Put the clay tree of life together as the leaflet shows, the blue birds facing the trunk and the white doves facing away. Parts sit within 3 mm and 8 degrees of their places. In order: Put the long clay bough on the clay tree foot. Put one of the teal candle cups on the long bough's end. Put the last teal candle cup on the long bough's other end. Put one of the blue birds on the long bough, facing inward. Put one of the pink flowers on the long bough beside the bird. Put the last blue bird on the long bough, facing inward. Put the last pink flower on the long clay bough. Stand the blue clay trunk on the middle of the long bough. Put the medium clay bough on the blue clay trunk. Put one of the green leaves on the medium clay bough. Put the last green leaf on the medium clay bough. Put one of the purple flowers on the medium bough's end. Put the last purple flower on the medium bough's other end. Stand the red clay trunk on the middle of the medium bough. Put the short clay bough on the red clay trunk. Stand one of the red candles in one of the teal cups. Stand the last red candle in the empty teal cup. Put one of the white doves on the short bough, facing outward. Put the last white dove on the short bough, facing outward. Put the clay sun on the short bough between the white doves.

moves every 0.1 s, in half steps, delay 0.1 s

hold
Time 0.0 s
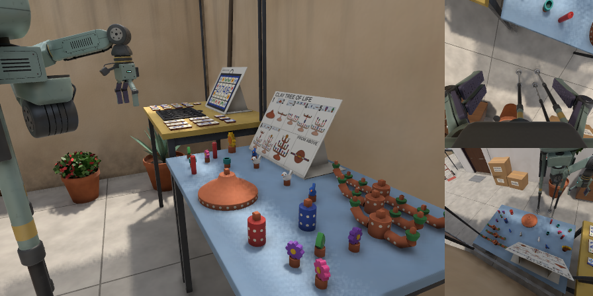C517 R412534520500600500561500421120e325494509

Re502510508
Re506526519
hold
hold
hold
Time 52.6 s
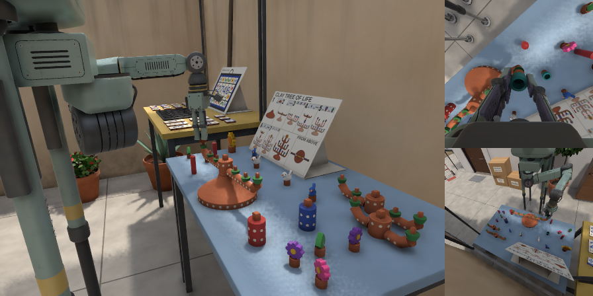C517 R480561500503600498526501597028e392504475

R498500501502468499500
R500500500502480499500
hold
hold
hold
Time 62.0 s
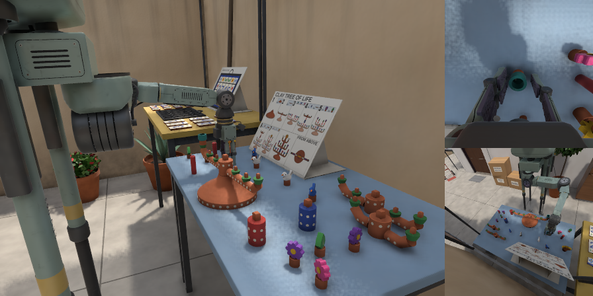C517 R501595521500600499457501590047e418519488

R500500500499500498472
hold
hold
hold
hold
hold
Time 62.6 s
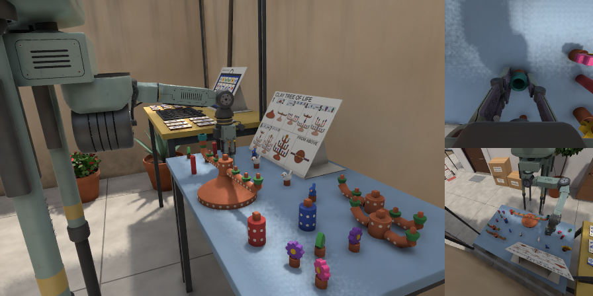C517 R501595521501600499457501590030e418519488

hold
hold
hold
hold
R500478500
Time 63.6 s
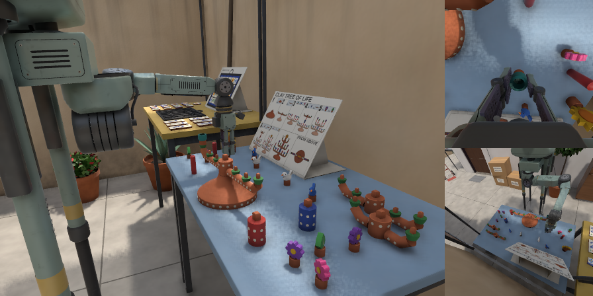C517 R502581518502600499455501589028e416512487

R517438408498488501500
R517452399498488501500
R519462392498486501500
R519466388498486501500e510488497
R520470390498488501500e514506506
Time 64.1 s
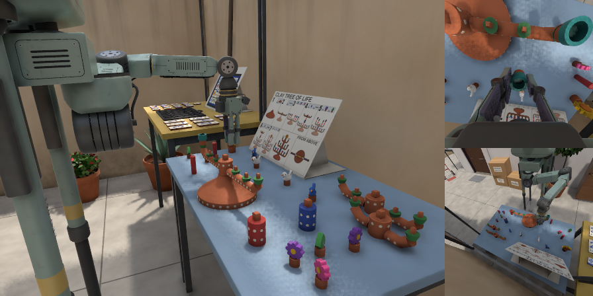C517 R506565493501600500446501584028e416499483

R521470392498488501500e523500506
R521470392498488501500e532506509
R520470390498488501500e540500507
R521470392498486501500e545488504
R520468390498486501500e556496507
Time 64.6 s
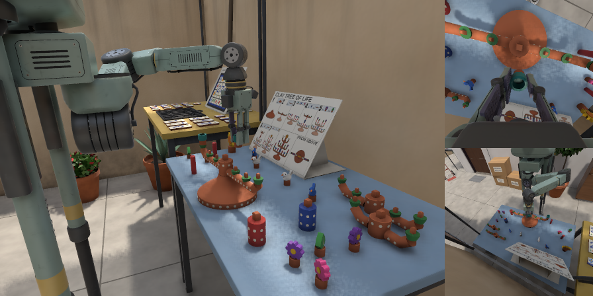C517 R511556464501600500437501577028e423499484

R520468390500488500500e563490502
R519472392498488501500e571492500
R520474390498488501500e580494497
R520480390498488499500e583490492
R518498399e589504491
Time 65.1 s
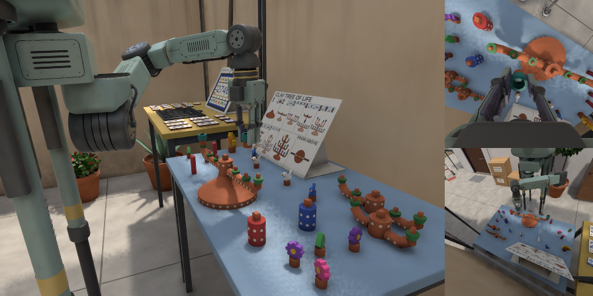C517 R516548435501600500428501569028e440496484

R515516414498496501500e581512491
R510532447498498501500e551514496
R505536480e517512501
R499524498e501512504
R499508502
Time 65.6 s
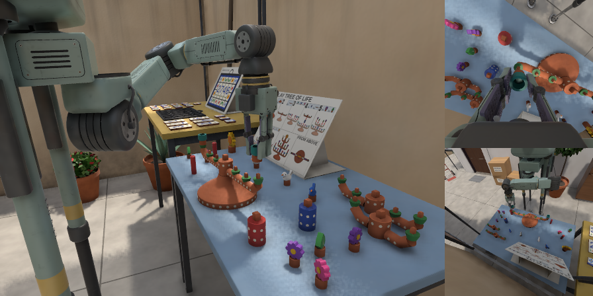C517 R520553417501600500425501566028e457498483

hold
hold
R504514501502498499500
R504528501
R504530499
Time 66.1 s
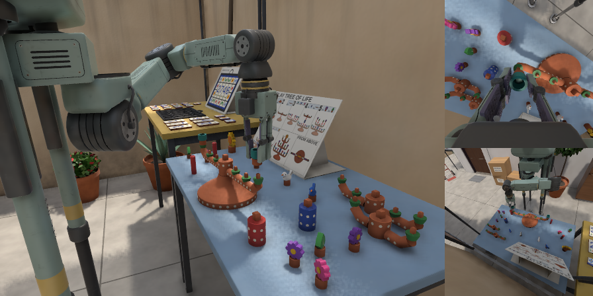C517 R520555417501600500425501566028e457498483

R500522500
R500514500
R500510500
R500508500
R500506500
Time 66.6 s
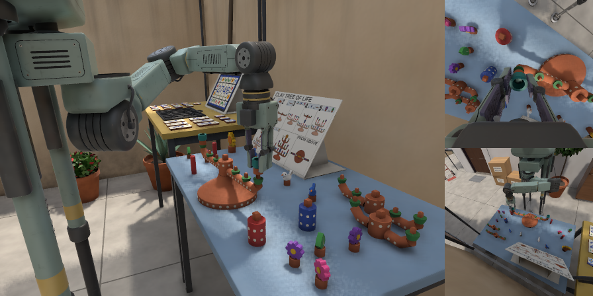C517 R520560417501600500424501565028e458500483

hold
hold
hold
R500500500500528500500
R500500500500554500500
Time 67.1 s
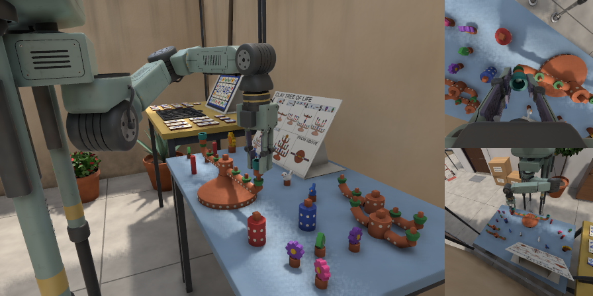C517 R520561417501600500424501565028e458500483

R500502500500542500500
hold
R500500500500502500500
hold
R500500500
R500500500500502500500
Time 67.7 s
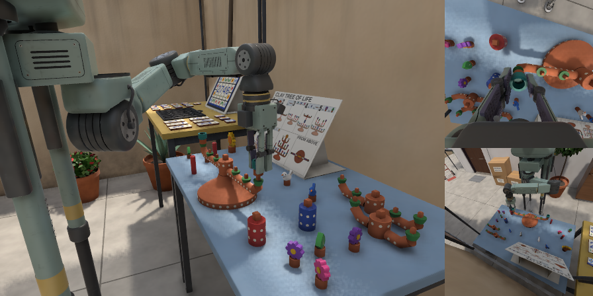C517 R520561417501600500444501583028e458504484

R499500498500514500500
R499498498500528500500
R499498498500534500500
R499500498500532500500
R500502500500520500500
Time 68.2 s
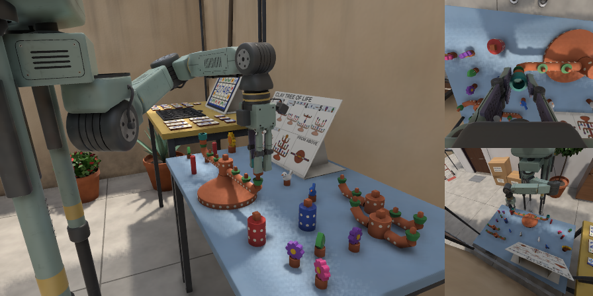C517 R520561417501600499458501591028e459505485

R500502500500508500500
hold
R500500500
R500500500500502500500
R500500500500514500500
R498500501500528500500e505518503
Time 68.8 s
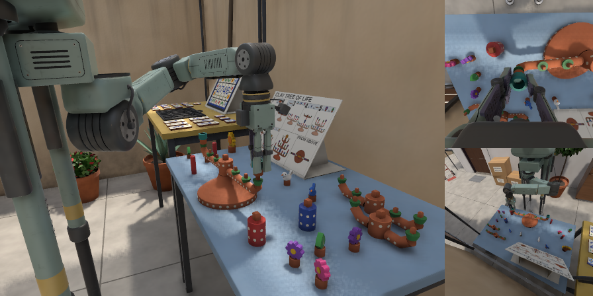C517 R520561417501600499469501595028e459506485

R498500501500534500500
R500500500500532500500
R500500500500520500500
R499500498500508500500
hold
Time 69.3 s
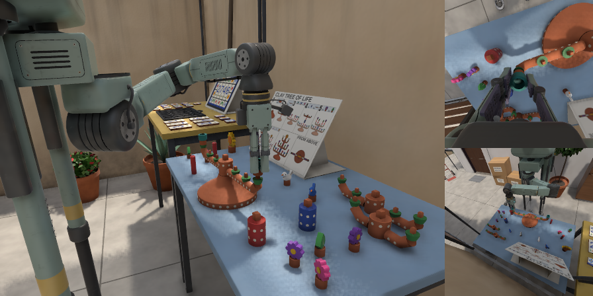C517 R520561417501600499492501600028e460510485

hold
R502504499
R502508499
R500510500
R500510500
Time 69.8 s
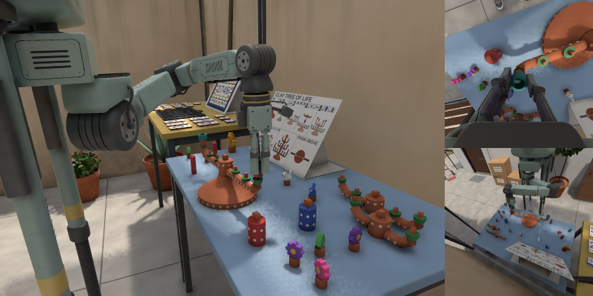C517 R520562417501600499493501600028e461511485

hold
hold
hold
R500500500500500500518
hold
hold
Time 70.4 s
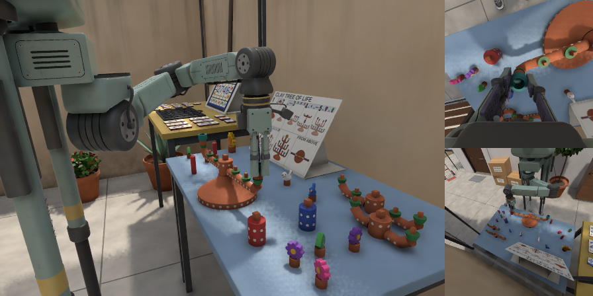C517 R520563417501600499493501600029e461511486

hold
hold
hold
hold
hold
R500478500
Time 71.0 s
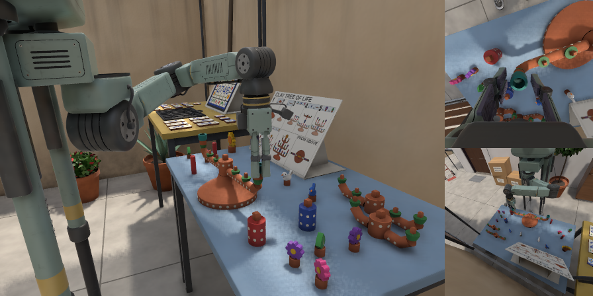C517 R520563417501600499493501600047e461511486

R502456501500498500500
R518444511500492500500
R538448522500482500491
R550474529500472500500
R555500532501466502500
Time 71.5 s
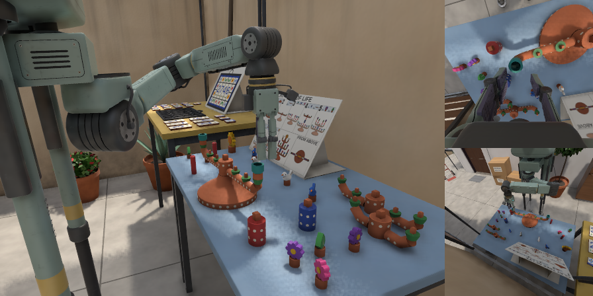C517 R525552420501600499484501599043e461506484

R556518534501462502500
R555522532502462499500
R556524534501460498500e521506494
R553526532501462498500
R553530532502462499500
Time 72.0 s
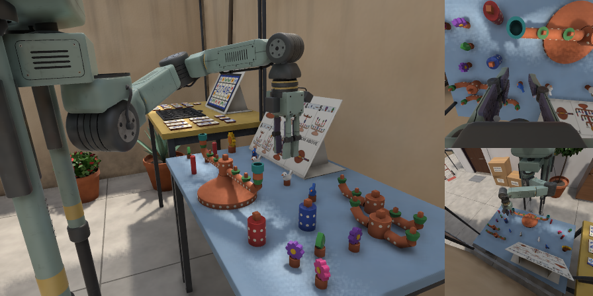C517 R540557429500600499451501587038e466505482

R553532532502462499500
R552532529499462498500
R551532531499462498500
R548534530502462499500
R548540530502462499500
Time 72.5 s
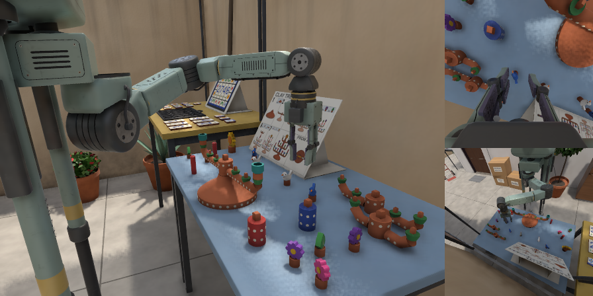C517 R553565437500600500424500565038e473507480

R547550526501468498500
R540558522499474498500
R525556514500484500500
R507542504
R500522500
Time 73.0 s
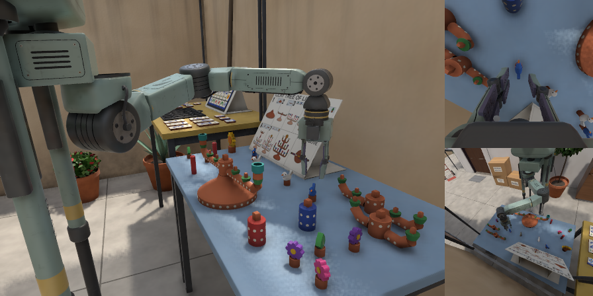C517 R563578442499600500411499546038e480513478

hold
hold
hold
R500524500
R500550500501502498500
R500566500
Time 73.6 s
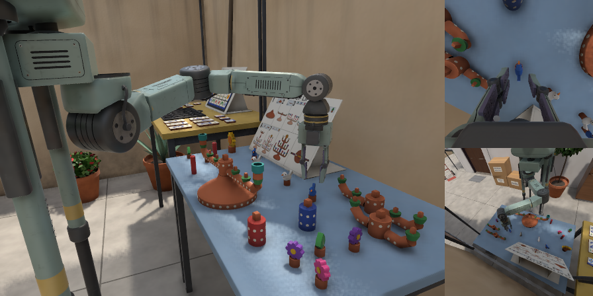C517 R563582442500600500411500546038e480515478

R498566501
R499552498
R500536500
R500518500
Re499514502
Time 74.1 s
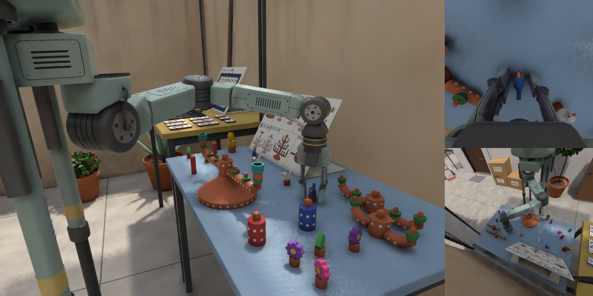C517 R563596442501600501412500547038e481522479

hold
R500500500500500500472
hold
hold
hold
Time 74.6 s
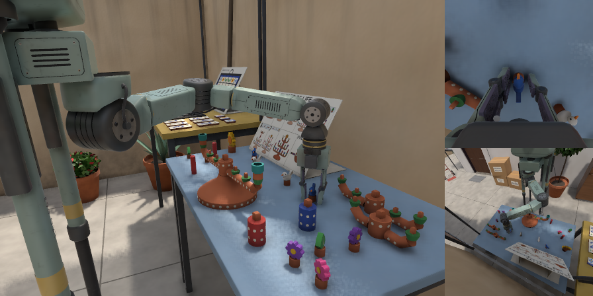C517 R563597442501600501412500547031e481524479

hold
hold
hold
hold
hold
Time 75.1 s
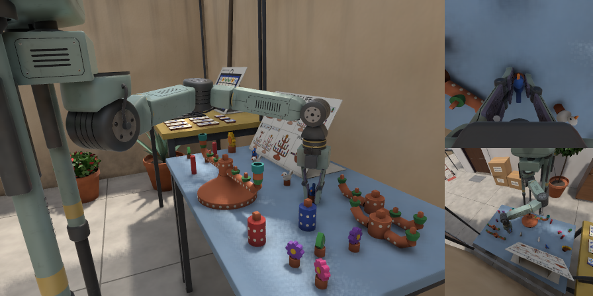C517 R563597442501600501412500547020e481524479

hold
R500478500
R496454501
R486428508500494500500
R473416516499486502500
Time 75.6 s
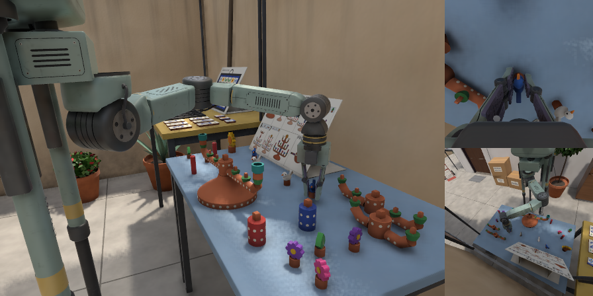C517 R563593442501600501411501547020e480521479

R456412527499478502500
R438424537500472500500
R424438545500468500500
R416450549499468502500
R411460553499466502500
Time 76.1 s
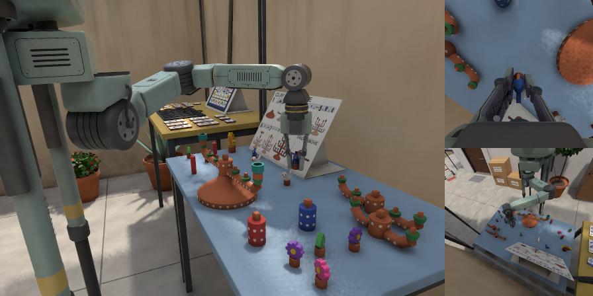C517 R552574449502600501405501530020e465509484

R407466554501466502500
R407470552501468502500
R407470554499468502500
R407472554499466502500
R407472554498466501500
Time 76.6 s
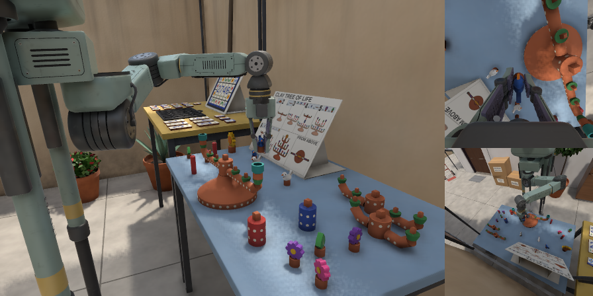C517 R528564463501600501400501501020e438503487

R408470556500468500500
R406470557501468502500e402494477
R406474557501468502500
R407482554499470502500
R415500550499478502500
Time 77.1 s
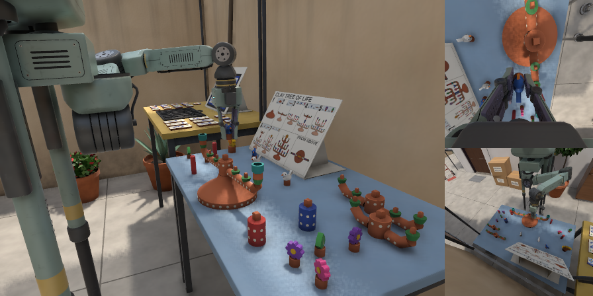C517 R501556478501600501405501469020e411501482

R431520541500488500500
R459534524501494502500
R486534508
R500524500
hold
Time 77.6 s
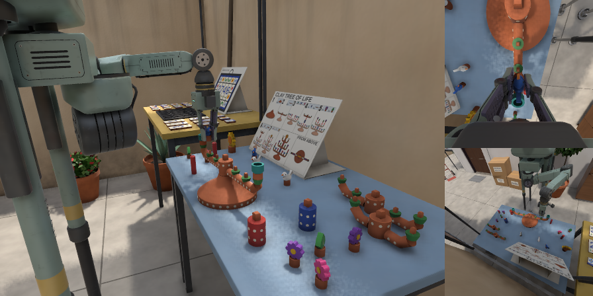C517 R486560487500600501409500458020e397504477

R500500500
hold
R500502500
R502514499499500498500
R504526499
R502528499
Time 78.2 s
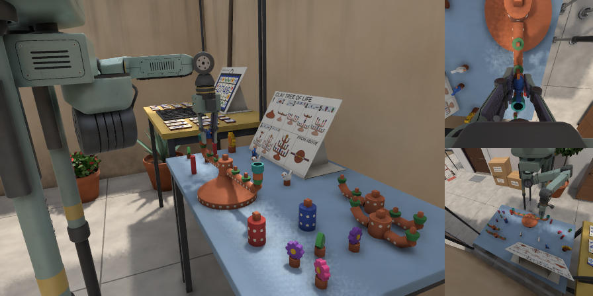C517 R486562487500600501409500458020e397505477

R500522500
R500518500
R500516500
R500514500
R500512500
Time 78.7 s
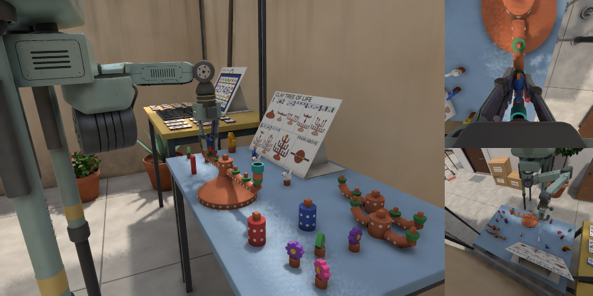C517 R487568487500600500409500458020e396507478

R500510500
R500508500
hold
hold
hold
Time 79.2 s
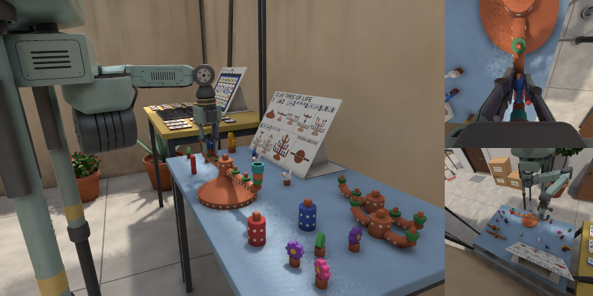C517 R487571487500600500409500458020e396508478

R500500500500502500518
hold
hold
hold
hold
hold
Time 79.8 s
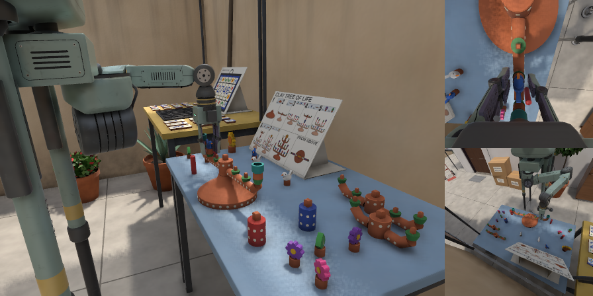C517 R487571487500600500409500459038e396508478

hold
hold
R500480500
R500458500
R499434502e505476494
R499420511500500500494
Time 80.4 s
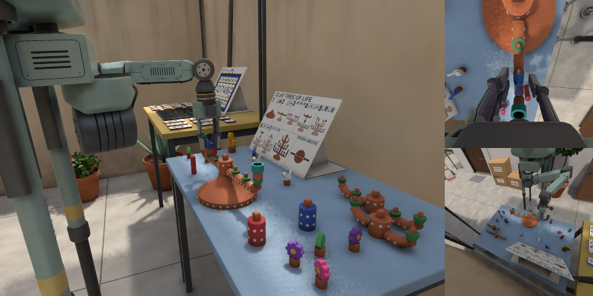C517 R487565487500600501409500459038e396506478

R496430543502500501500
R491456576505500503500
R489486599505500503500
R488506603507500502500
R488518603507500504500
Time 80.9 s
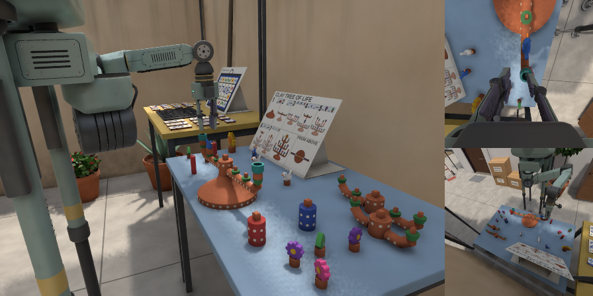C517 R485553503499600503409500459032e398502477

R488522601509500504500
R488532601509500504500
R488540595509500504500
R491554590509500504500
R491564578509500504500
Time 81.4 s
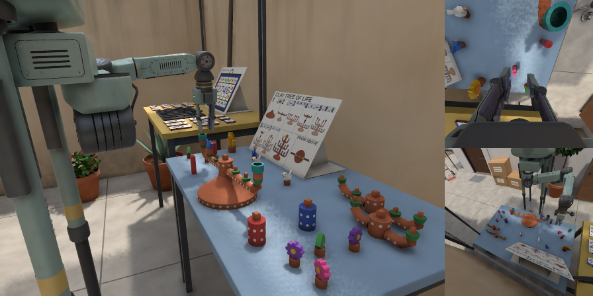C517 R482560529496599509409500459032e404506481

R494578558
R497578532504500501500
R500564513504500501500
R499546504
R500524500
